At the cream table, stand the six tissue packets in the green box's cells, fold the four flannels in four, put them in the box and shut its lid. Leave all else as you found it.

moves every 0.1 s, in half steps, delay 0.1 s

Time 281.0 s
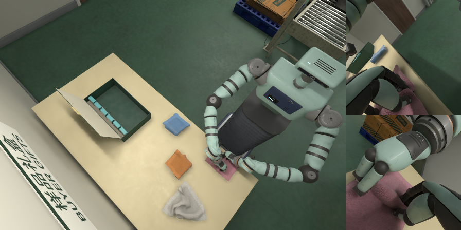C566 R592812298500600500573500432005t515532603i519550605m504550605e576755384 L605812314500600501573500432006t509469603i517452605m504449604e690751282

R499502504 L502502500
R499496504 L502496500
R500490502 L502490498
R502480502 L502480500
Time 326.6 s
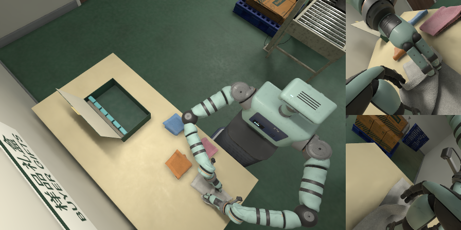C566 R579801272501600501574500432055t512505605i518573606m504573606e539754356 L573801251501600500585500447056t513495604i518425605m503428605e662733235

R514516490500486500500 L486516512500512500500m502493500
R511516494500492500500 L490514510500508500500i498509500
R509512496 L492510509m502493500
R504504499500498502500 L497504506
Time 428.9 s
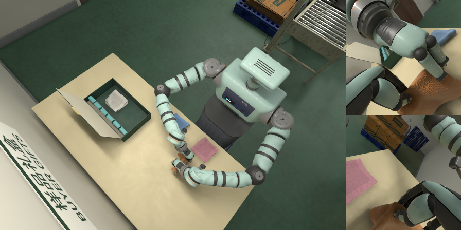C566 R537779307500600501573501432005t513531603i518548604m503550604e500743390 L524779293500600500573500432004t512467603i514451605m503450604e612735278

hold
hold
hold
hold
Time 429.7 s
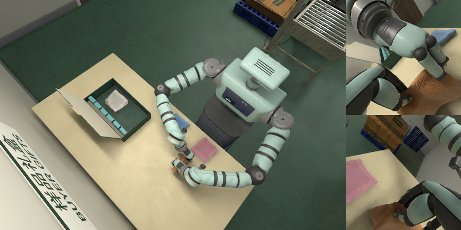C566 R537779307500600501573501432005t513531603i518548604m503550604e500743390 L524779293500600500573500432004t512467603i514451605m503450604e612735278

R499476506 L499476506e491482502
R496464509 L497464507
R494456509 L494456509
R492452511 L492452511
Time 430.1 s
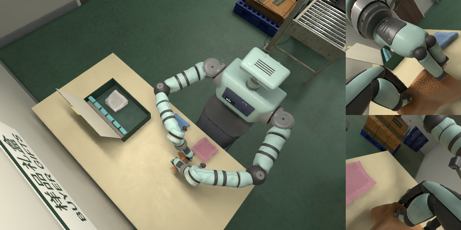C566 R536774308500600501573501431005t513531603i518548604m503550604e499740391 L523774294500600500573500432004t512467603i514451605m503450604e612732278

R492452511 L492452511
R492450509 L492450511
R494450511 L492450511
R494452511 L492452509
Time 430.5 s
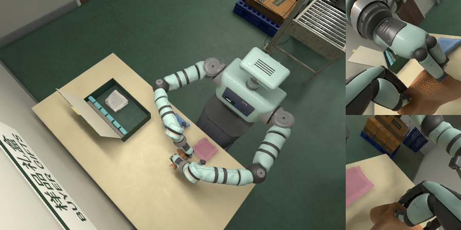C566 R534763310500600501573501432005t513531603i518548604m503550604e497734392 L521764296500600500573500432004t512467603i514451605m503450604e609726279

R494454509 L494454509
R495462507 L497462507
R497474506 L497472506
R499484504 L499486504
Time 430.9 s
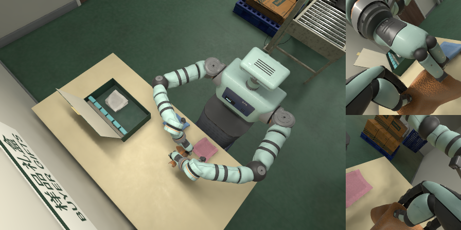C566 R532755311500600501573501432005t513531603i518548604m503550604e496728393 L519755297500600500573500432004t512467603i514451605m503450604e607721280

L502494502
hold
R504498501
hold
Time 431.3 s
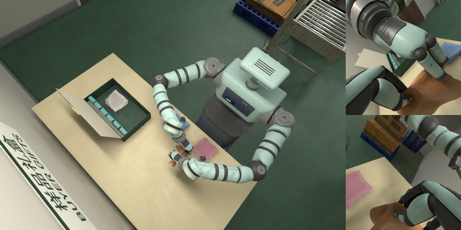C566 R532754312500600501573501432005t513531604i518548604m503550604e496727394 L519754298500600500573500432004t512467603i514451605m503450604e606720281

hold
hold
B500496500
B500489500
B500480500
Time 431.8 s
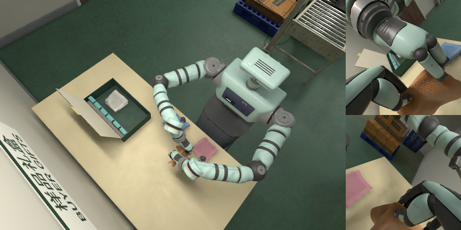C566 R532754312499600501573501432005t513531604i518548604m503550604e496727394 L519754298500600500573501432004t512467603i514451605m503450604e606720281

B500472500
B500465500
B500458500
B500451500
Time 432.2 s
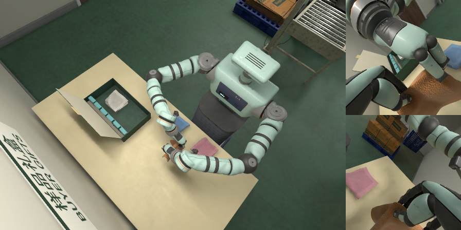C566 R522754321500600501573501432005t513531604i518548604m503550604e487727402 L509754307500600500573500432004t512467603i514451605m503450604e597720289

B500446500
B500441499
B500438499
B500434500
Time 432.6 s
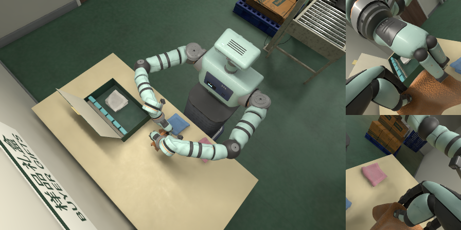C566 R504754338499600501573501431005t513531604i518548604m503550604e470727418 L491754324500600500573500432004t512467603i514451605m503450604e580720305

B500432500
B500431500
B500430500
B500431499
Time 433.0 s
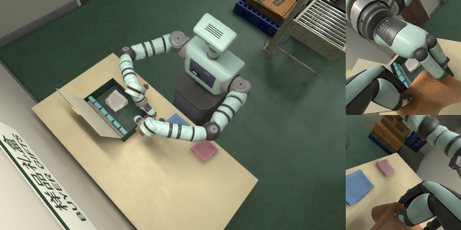C566 R481754359500600501573501431005t513531604i518548604m503550604e448727439 L468754345500600500573500432004t512467603i514451605m503450604e558720326

B500433499
B500436500
B500440500
L507496497500500500500 B500444500
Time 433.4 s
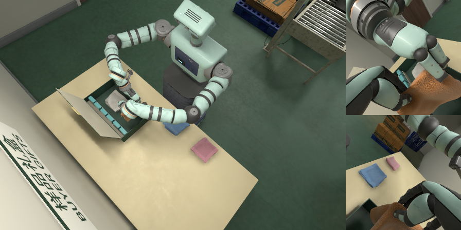C566 R457754382500600501573501431005t513531604i518548604m503550604e421727464 L444754368500600500573500431004t512467603i514451605m503450604e532720351

B500449500
B500455500
B500462500
B500469500
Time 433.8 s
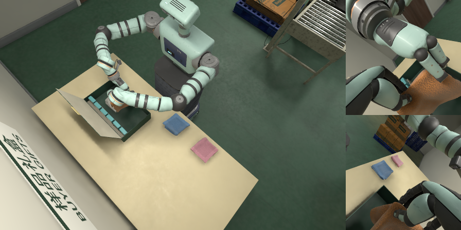C566 R444754395500600501573501431005t513531604i518548604m503550604e410727475 L430754381500600500573500431004t512467603i514451605m503450604e520720362

B500476500
B500484500
hold
hold
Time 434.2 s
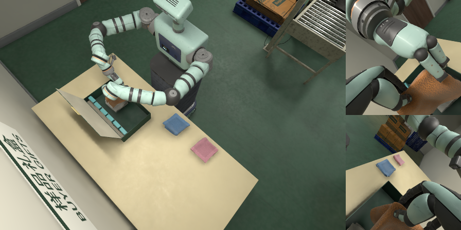C566 R437754401500600501573501431005t513531604i518548604m503550604e402727482 L424754387500600500573500431004t512467603i514451605m503450604e512720369

hold
hold
hold
hold
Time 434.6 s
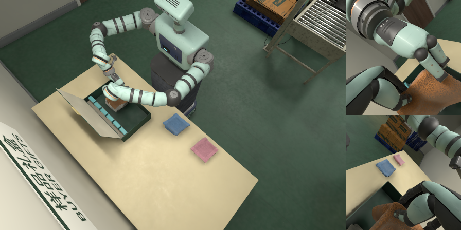C566 R438754400500600501573501431005t513531604i518548604m503550604e401727482 L425754386500600500573500431004t512467603i514451605m503450604e512720369

hold
hold
hold
hold
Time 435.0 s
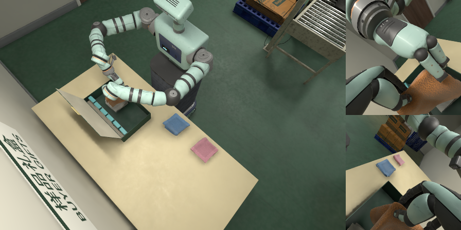C566 R437754400500600501573501431005t513531604i518548604m503550604e401727483 L424754386500600500573500431004t512467603i514451605m503450604e511720370

hold
hold
hold
hold
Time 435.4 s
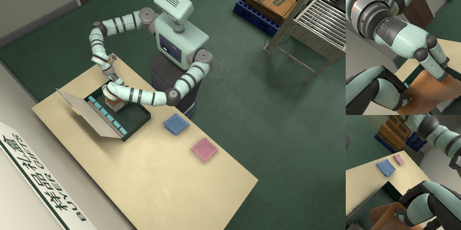C566 R437754400500600501573501431005t513531604i518548604m503550604e401727483 L424754386500600500573500431004t512467603i514451605m503450604e511720370

hold
hold
hold
hold
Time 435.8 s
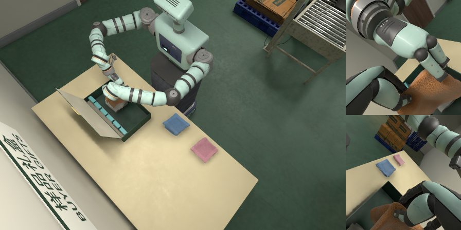C566 R437754400500600501573501431005t513531604i518548604m503550604e401727483 L424754386500600500573500431004t512467603i514451605m503450604e511720370

hold
hold
hold
hold
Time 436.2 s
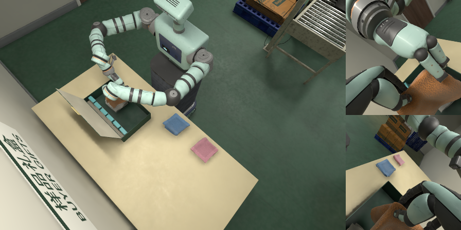C566 R437754400500600501573501431005t513531604i518548604m503550604e401727483 L424754386500600500573500431004t512467603i514451605m503450604e511720370

hold
hold
hold
R501508504 L501508504
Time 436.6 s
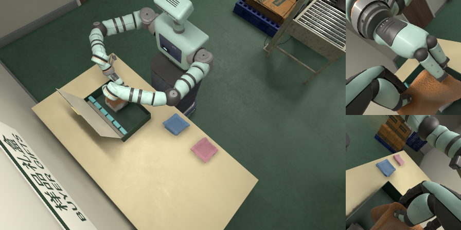C566 R437754400500600501573501431005t513531604i518548604m503550604e401727483 L424754386500600500573500431004t512467603i514451605m503450604e511720370

R499520506502500502500 L499520506502500502500
R497530507 L497532507
R494540509502500502500 L496540509502500502500
R494544511502498502500 L494542511503498505500
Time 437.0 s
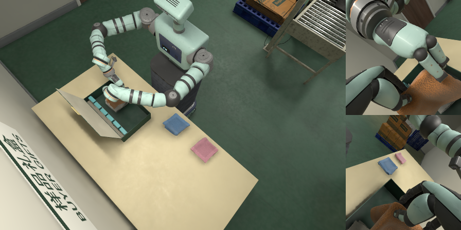C566 R436760401499600502573502431005t513531604i518548604m503550604e401730484 L423760388499600501573501431004t512467603i514451605m503450604e511723370

R496544511503498505500 L496544509503498505500
R496542509505500505500 L499542508505500505500
R499538506505500507500 L501538504505500507500
R504532501506500509500 L504532501506500509500
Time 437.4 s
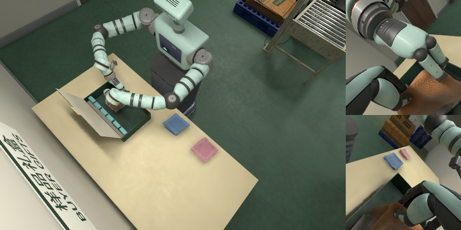C566 R435770404496600505573506432005t513530604i518548604m503549604e401735485 L422770389496600504573506432004t512467603i514451605m503450604e512731370

R509526498508500510500t503526488 L507526497508500510500
R511522494508500510500 L509524494508500510500
R512522492507500507500m500492497 L512522492507500507500
R514520492503500505500 L514520490505500505500t504477489
